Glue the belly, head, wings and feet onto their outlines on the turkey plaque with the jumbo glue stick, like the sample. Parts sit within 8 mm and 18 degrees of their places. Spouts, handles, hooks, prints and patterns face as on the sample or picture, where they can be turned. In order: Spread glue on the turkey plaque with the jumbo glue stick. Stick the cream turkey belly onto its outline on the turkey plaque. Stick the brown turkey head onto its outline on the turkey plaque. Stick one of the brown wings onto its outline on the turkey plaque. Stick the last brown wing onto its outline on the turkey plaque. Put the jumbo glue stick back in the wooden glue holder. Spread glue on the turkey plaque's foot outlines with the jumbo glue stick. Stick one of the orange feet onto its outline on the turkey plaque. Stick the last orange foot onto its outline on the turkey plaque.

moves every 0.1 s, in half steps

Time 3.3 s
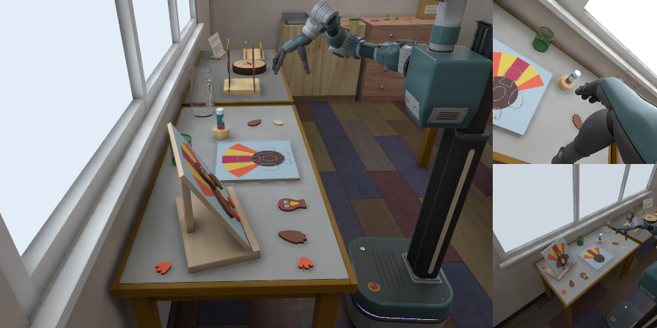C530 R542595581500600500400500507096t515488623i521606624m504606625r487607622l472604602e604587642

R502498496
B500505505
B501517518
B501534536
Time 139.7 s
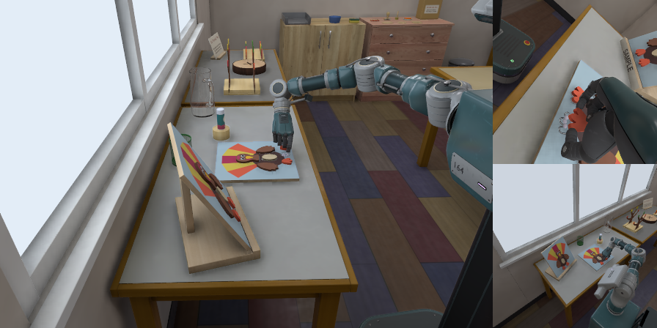C530 R537661548500600500502500400020t516523607i517570608m506545562r490543556l478542551e605589545

R504534500500498500500
R503526499
R503514499
hold
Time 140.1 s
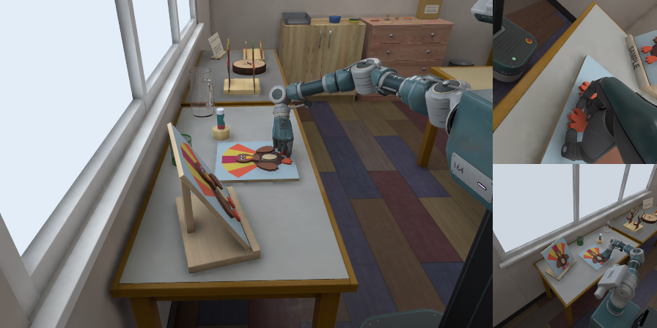C530 R537666549500600500502500400020t516522607i517569607m506545562r490543556l478542551e603591544

hold
hold
hold
hold
R502498496t501503499i501496499
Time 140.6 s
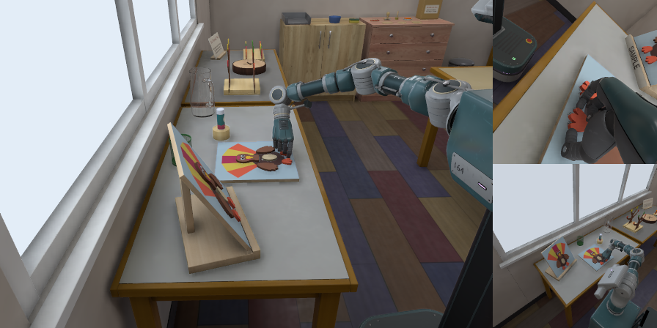C530 R537666548500600500502500400020t516522607i517570607m506545562r490543556l478542551e603591544

R502496496t500500501i500499500
R502494496t500499500i500501500
R503490499t499498500i499502500
R503478499t499497500i499502500
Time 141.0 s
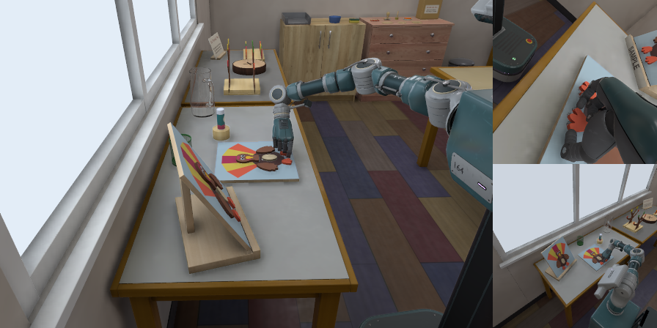C530 R537665548500600500503500400023t516521607i517572608m506545562r490543556l478542551e603591545

R501462498t500500499i500499500
R501450498500504500500t499496500i499505500m500499503r500499502l500499501
R498440504500512500500t499491507i499511506m500499507r500497503l500500503
R488428514500534500500t499487513i498516514m500498507r500499505l500499503
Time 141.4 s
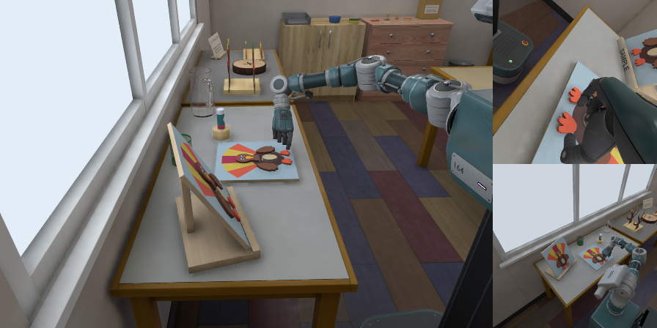C530 R537655549500600500497500400033t515514612i515580613m506544567r490541558l478541553e606588546

R479418525502558501500t500485515i499517516m500500506r500499504l501498506
R472420533502578501500t501488510i500509510m500500505
R472430535502584501500t502493504i501506503r500500502l500500503
R470442539502586501500r500500502l500500502
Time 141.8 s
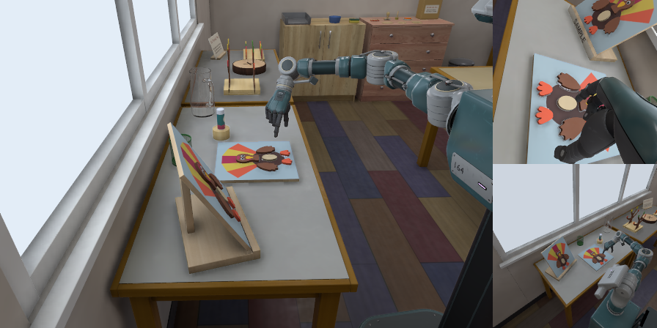C530 R531640556500600500447500415054t516500624i515595626m506543573r490541562l478540558e614584548

R469450536502584501500t501498500r500500502
R474460530500572500500t499498500m500500501r500500502
R481470520499554502500r500500502
R492484512502530501500r500500502
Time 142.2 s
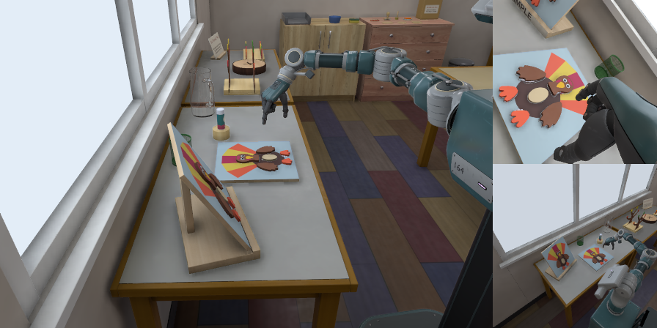C530 R526633562500600500415500447057t516498624i515596626m506543574r490541565l478539559e620582548

R499494502502510501500t499500500
hold
hold
R503498499500500500500
hold
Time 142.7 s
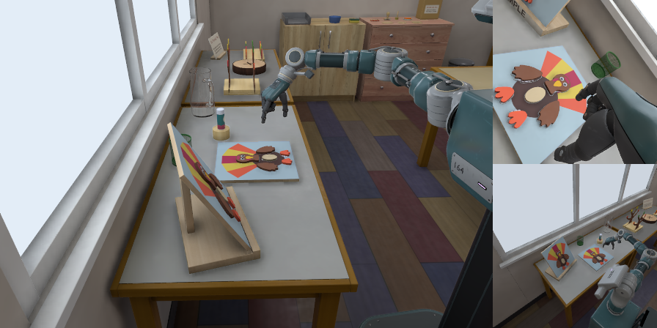C530 R526633563500600500414500449057t515498624i515596626m506543574r490541566l478539559e621582549

hold
R502498496
hold
hold
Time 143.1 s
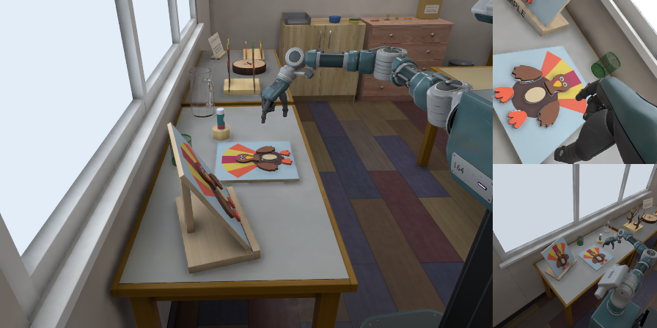C530 R526633562500600500414500449057t515498624i515596626m506543574r490541566l478539559e621582549

hold
hold
hold
hold
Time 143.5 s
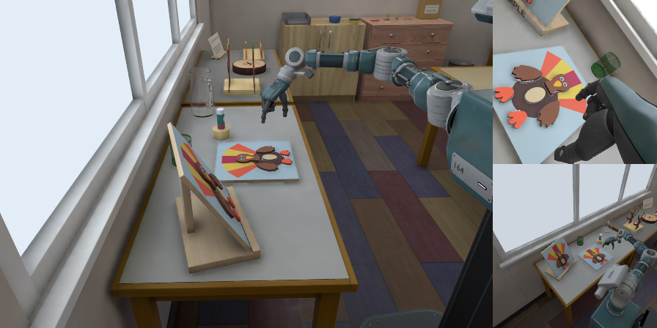C530 R526633562500600500414500449057t515498624i515596626m506543574r490541566l478539559e621582549

done
